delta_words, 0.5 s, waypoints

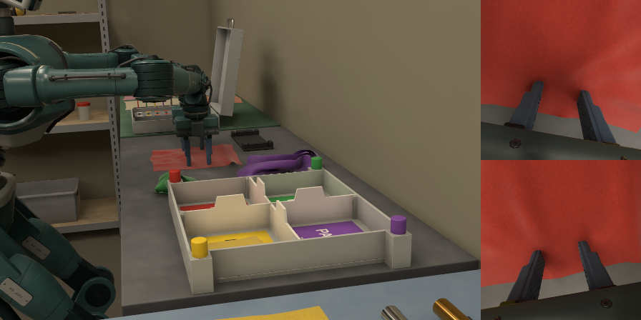R -125 387 1492, 0 100 2, 99 0 17, 43. L -155 388 1668, 0 100 0, -99 0 -17, 43. Base. Camera 401, -1 25 97, 100 4 0

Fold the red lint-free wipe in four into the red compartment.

R right 1 down 3 near 1 tipaway 0 close 6 L left 1 down 5 tipleft 1 close 6 B500500500
